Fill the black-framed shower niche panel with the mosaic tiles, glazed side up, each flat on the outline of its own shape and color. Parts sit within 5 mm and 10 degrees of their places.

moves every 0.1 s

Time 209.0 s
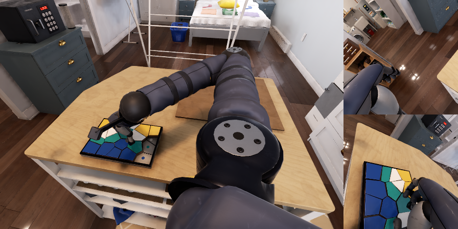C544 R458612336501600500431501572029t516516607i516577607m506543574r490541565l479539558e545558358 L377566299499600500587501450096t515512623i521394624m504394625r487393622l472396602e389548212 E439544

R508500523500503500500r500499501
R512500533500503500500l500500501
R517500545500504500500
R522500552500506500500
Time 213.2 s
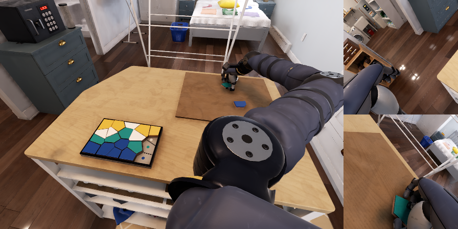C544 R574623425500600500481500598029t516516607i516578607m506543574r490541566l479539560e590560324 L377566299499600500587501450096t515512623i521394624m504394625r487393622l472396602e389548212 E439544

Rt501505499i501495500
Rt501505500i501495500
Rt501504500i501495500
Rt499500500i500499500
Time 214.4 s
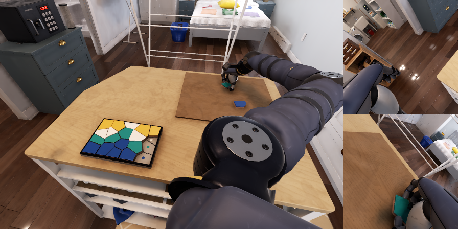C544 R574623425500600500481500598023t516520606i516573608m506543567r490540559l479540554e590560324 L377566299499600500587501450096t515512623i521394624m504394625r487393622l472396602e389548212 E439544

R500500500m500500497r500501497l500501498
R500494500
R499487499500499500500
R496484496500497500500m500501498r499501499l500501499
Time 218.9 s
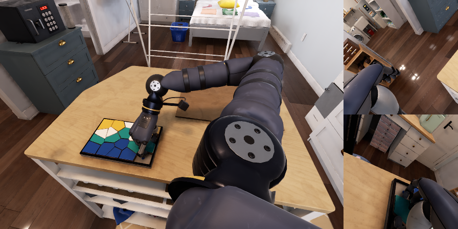C544 R480621330500600500452500412023t516520607i516573608m506544563r490543556l478541551e565558349 L377566299499600500587501450096t515512623i521394624m504394625r487393622l472396602e389548212 E439544

Rt499498500i500502500r500499500
Rt499497500i500502500
hold
R500500500
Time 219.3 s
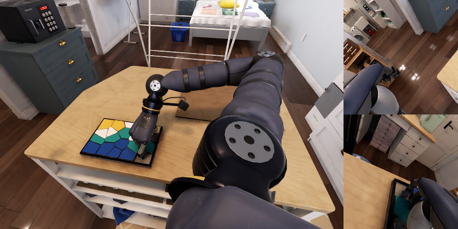C544 R480621330500600500452500412027t515517607i516575608m506544563r490542556l478541551e565558349 L377566299499600500587501450096t515512623i521394624m504394625r487393622l472396602e389548212 E439544

R500493500t501500500i500501500
R498484501m500500502r500500502l500499501
R492476508m500499506r500500504
R486474514m500500506r500499503l501498505
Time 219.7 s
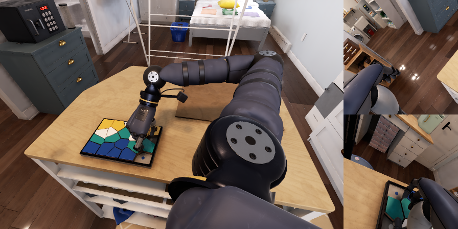C544 R478613332500600500452500412027t516517607i516576608m506544567r490541559l478540552e564557350 L377566299499600500587501450096t515512623i521394624m504394625r487393622l472396602e389548212 E439544

R489483511m500500506r500499506l501499504
R496495504m500500505
Rr500500504l500500502
R500501500m500500502r500500502
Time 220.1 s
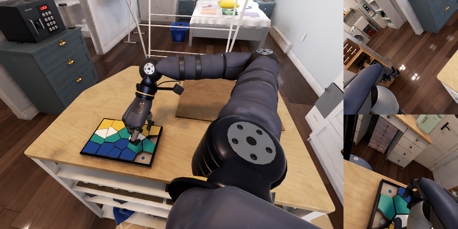C544 R476610334500600500452500412027t516517607i516576608m506544573r490540564l478539557e562557351 L377566299499600500587501450096t515512623i521394624m504394625r487393622l472396602e389548212 E439544

R500501500m500500501r500500502l500500502
R504501504500503500500m500500501
R509501508500508500500l501500502
R517501515500515500500
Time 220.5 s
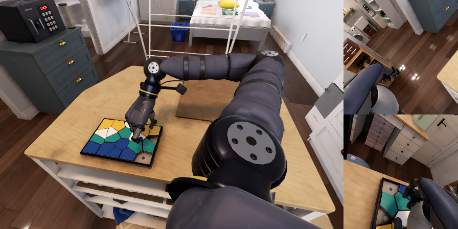C544 R479610337500600500445500416027t516517607i516576608m506544574r490540566l479539559e565557349 L377566299499600500587501450096t515512623i521394624m504394625r487393622l472396602e389548212 E439544

R525501522500521500500e536511475
R534501530500528500500e542516466
R539501536500534500500
R542501538501537500500
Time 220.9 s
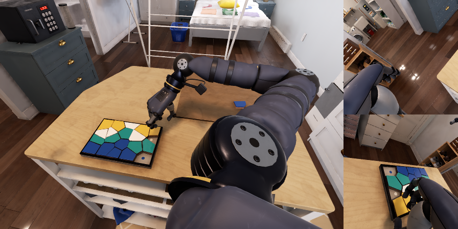C544 R494610350500600499414499448027t516517607i516576608m506544574r490540566l479539559e582563335 L377566299499600500587501450096t515512623i521394624m504394625r487393622l472396602e389549212 E439544

R543500539501537500500
R543500539500536499500e527505462
R542501539500536499500e520505467
R542501539500536499500
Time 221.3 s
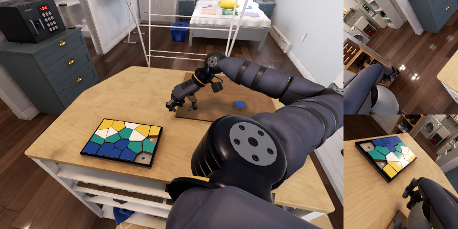C544 R513610367500600499400500501027t516517607i516576608m506544574r490540566l479539559e594566318 L377566299499600500587501450096t515512623i521394624m504394625r487393622l472396602e389549212 E439544

R542500539501537500500
R542500539501537500500
R542500538501536499500e507495485
R542501539500536499500e505494490
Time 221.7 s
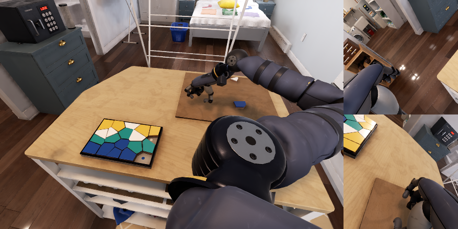C544 R532609383500600500415500553027t516517607i516576608m506544574r490540566l479539559e598565309 L377566299499600500587501450096t515512623i521394624m504394625r487393622l472396602e389549212 E439544

R542501539500537500500e504491493
R541501539501537500500e501490499
R541501539501537499500e499490504
R541501539501536499500
